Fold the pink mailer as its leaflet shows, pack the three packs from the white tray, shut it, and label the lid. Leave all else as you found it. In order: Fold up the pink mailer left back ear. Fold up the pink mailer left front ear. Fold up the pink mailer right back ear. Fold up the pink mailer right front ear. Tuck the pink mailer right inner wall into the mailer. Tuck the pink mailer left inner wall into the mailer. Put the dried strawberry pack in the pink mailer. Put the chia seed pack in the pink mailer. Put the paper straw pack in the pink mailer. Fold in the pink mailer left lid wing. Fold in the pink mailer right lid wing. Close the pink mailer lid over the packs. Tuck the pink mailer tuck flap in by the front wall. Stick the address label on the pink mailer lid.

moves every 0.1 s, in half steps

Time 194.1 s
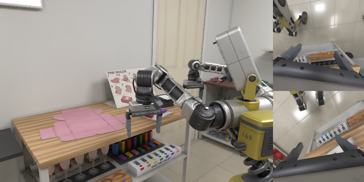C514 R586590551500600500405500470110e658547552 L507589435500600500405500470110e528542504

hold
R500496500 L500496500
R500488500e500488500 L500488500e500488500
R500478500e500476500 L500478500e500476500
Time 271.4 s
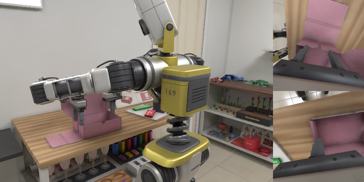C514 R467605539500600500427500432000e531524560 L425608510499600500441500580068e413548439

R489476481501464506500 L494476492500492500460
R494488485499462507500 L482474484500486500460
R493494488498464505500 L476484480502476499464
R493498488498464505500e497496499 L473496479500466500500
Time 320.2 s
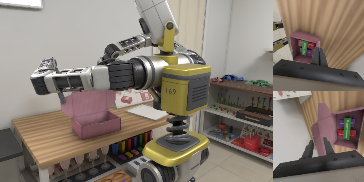C514 R451556540464580548546560435034e529497550 L403584520521597515441501581002e413539443

R543494534466496486500
R555514552465496489500
R560524559466496491500
R556524559464496492500
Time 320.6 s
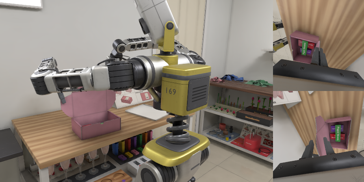C514 R462559550469592524553538424034e544502561 L403584520521597514441501581002e413539443

R549526557463496490500e564536531
R541532554465496489500
R524538551466494491500
R507544547466494491500
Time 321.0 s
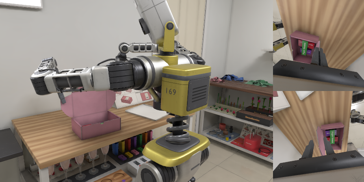C514 R470566562476597498557512419034e555511567 L403584520521597515441501581002e413540443

R493542535471496493500
R486536523480498493500
R488522512489498496500
R493508505495500498500
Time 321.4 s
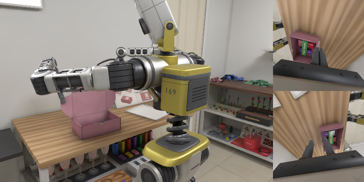C514 R467573566480597484559499419034e551518568 L403584520521597514441501581002e413540443

hold
R498500501
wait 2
R501528487503504501500
R500554476503508501500
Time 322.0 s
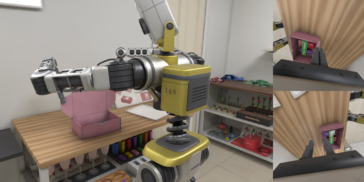C514 R467574565479597484558499418034e550519568 L403584520521597514441501581002e413540443

R498554479
R493536490
R494520496
R497510499500500500467
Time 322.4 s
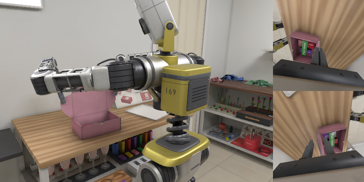C514 R466583562479597485556500417034e550523568 L403584520521597514441501581002e413540443

Re502494499
R500502500500502500500
R501500497500508500500 L499500498500496500500
R504498494500516500500 L500500496503490501500
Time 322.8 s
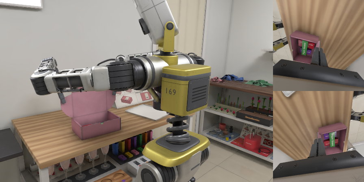C514 R467584562479597486554499416002e550523568 L403584519521597515440501580002e413540443

R505498491500526500500 L503500492503478501500
R506498489500534500500 L509500490500468500500
R507500486500538500500 L510500489500462500500e493498468
R506500484500540500500 L510500489500460500500
